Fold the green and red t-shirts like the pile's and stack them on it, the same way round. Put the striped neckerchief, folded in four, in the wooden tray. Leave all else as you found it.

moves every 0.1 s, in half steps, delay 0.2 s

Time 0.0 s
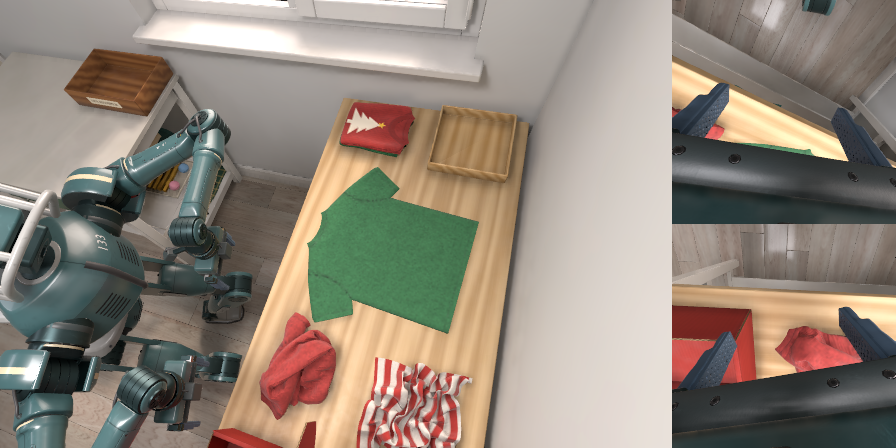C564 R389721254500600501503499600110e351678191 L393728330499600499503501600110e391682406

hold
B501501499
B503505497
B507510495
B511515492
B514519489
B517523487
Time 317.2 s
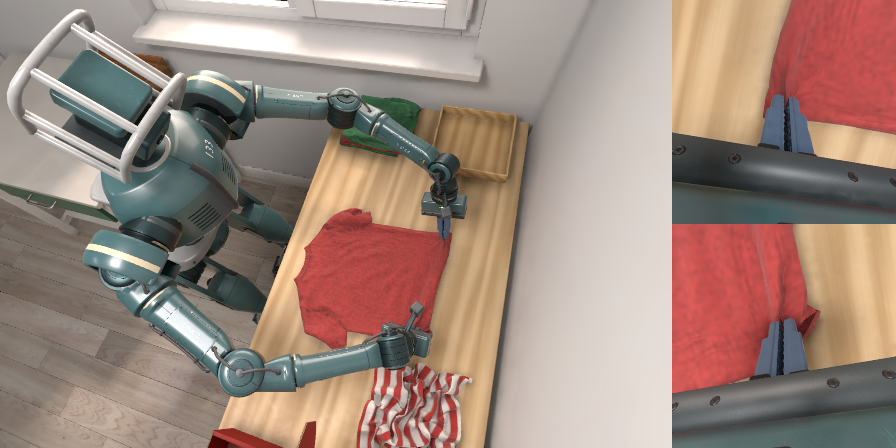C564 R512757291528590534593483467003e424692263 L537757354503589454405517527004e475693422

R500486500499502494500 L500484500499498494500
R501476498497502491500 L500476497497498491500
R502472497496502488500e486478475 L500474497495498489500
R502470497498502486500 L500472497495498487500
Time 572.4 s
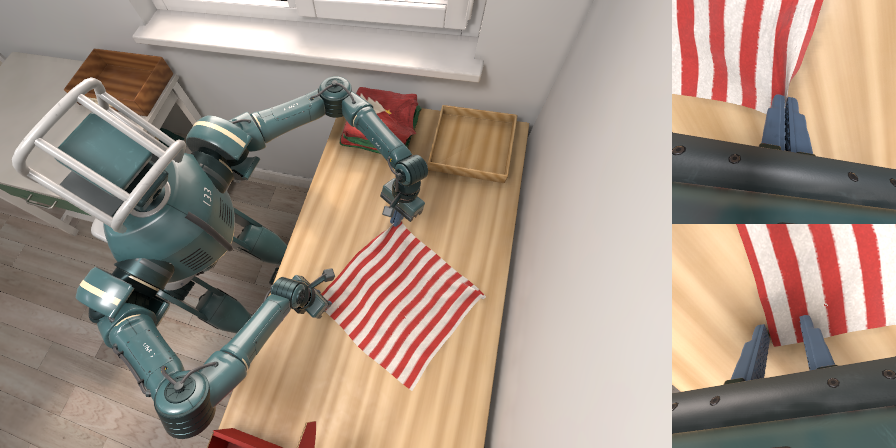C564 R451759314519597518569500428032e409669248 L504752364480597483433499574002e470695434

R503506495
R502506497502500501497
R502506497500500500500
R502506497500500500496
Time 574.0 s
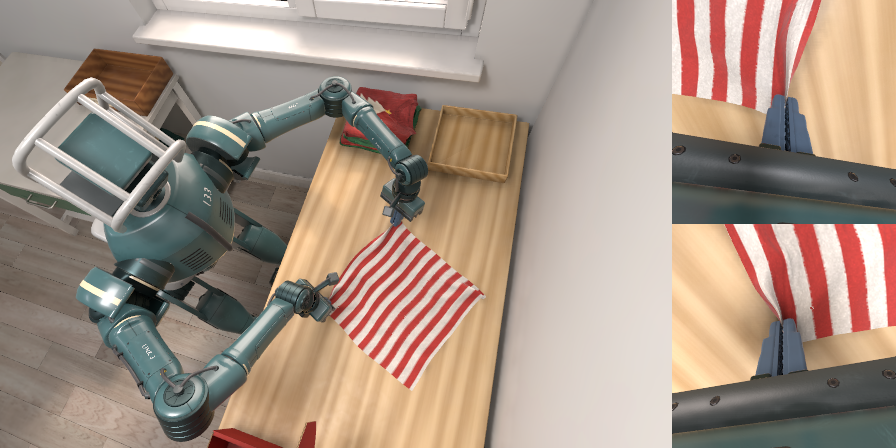C564 R453759312519597518570500428002e408669247 L504752364480597483433499574002e470695434

hold
R499494502 L500494500498500499500
R498480503497502500500 L502484501498498496500
R497458508497502498500 L500472503498498496500
R495444511495502497500 L499466504497498493500
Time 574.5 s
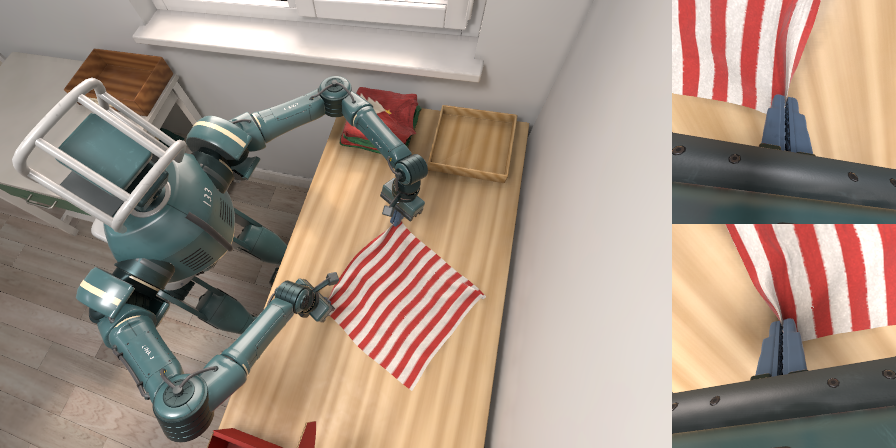C564 R453758312519597518569500428002e408669247 L504751364481597483433500574002e470695435

R496434512496502495500 L500458507497498493500
R496430517495502494500 L501452508496498492500
R495428518493502495500e487450518 L503450509496498492500
R493428520495502497500e486450520 L502448511496498492500
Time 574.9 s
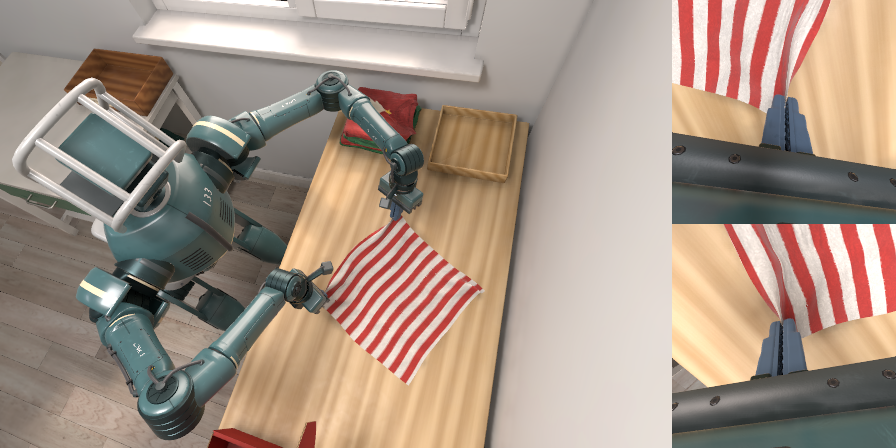C564 R452746314522596514568495427002e406662248 L504743366485597480432504573002e469693438

R493430520494504498500 L501446513497500493500
R492430521494504498500 L501444513499502492500
R493430524494504498500 L500444514499504492500
R494430525494504498500 L500442517499502492500
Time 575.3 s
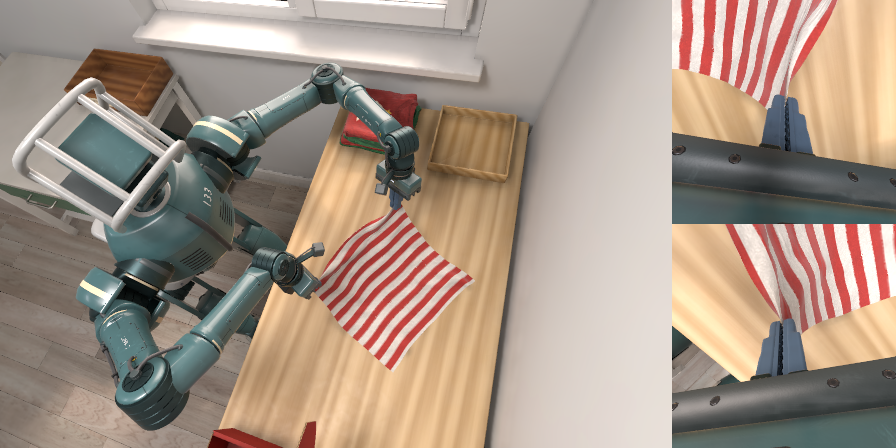C564 R451731319525596509566490426002e404652252 L505731368491597478432511572002e467689441

R493432527492506497500 L499440519500502493500
R492432529492504497500 L498438520500502493500
R494432530494504498500 L498436523499504492500
R493434531494504498500 L497436525499504492500
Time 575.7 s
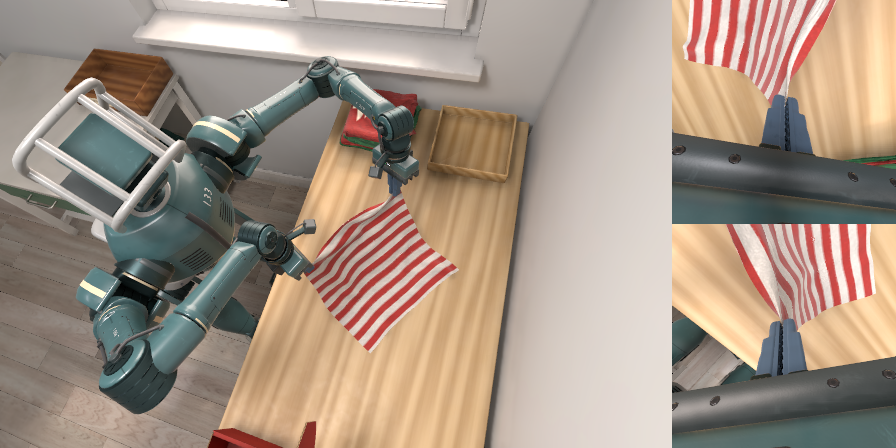C564 R449716324527596503564485424002e402644258 L505718372497597477434515573002e465686444

R492434533494504498500 L496436527499502492500
R492434536494504498500e488464545 L496434527497502493500
R492434536494506498500 L497430529497502493500
R491436538492506497500 L497430532500502493500e489476509
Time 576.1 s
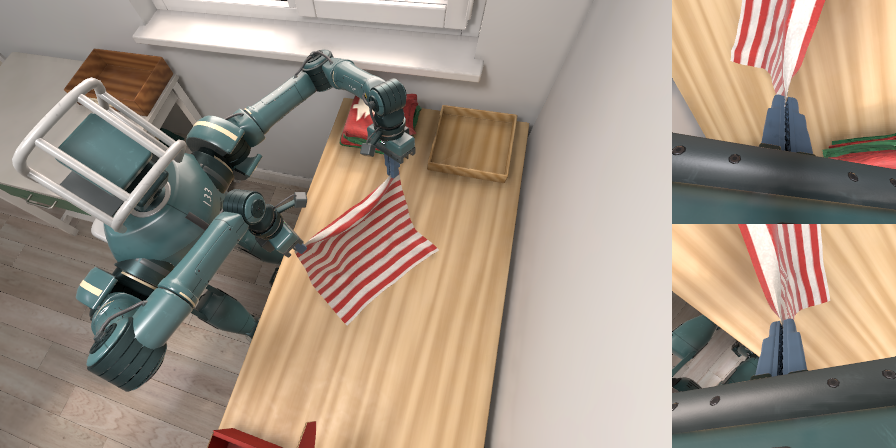C564 R448702331528596498561481423002e400637265 L504705377503597476436520574002e463683446

R491436540494504498500 L496428534500502493500
R491438540494504498500 L494428533499502492500
R492446536494504498500 L495436531499504492500
R493454531494504498500 L496444527499502494500
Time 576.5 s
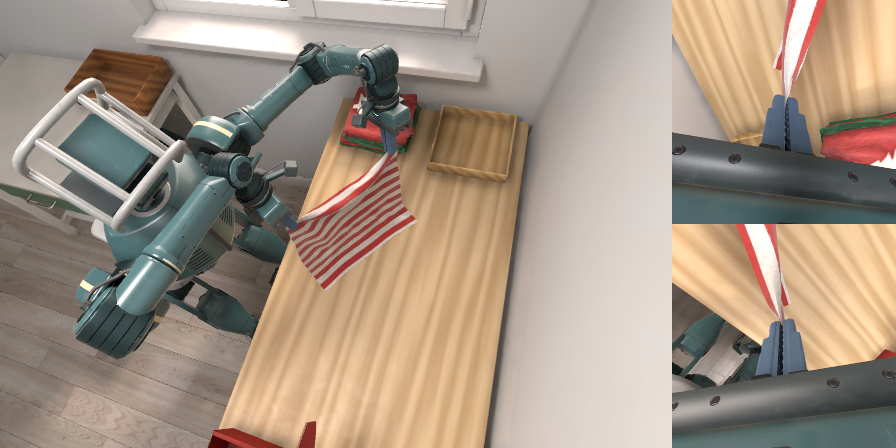C564 R446688339529595493558476422002e397630275 L503689384507596475439524575002e461678448

R496466524 L496458519500502497500
R497478515 L499474512500500497500e493484503
R504494501498500499500 L504490501e493484503
R511504488 L510502490498500499500
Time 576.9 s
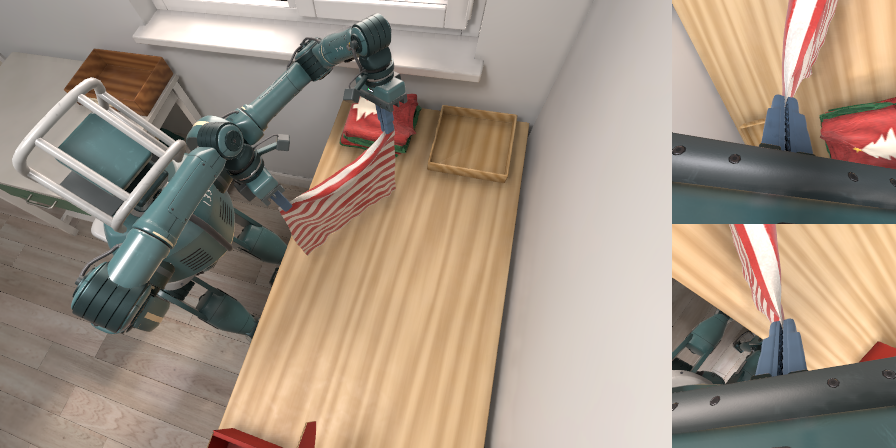C564 R445679345529595489556473422002e396627284 L502678389510596474441527576002e460675448

R518512478498500499500 L518512478
R523516470 L523516470497500500500
R526520467498500499500 L526520467496500499500
R526524467498502496500 L526524467
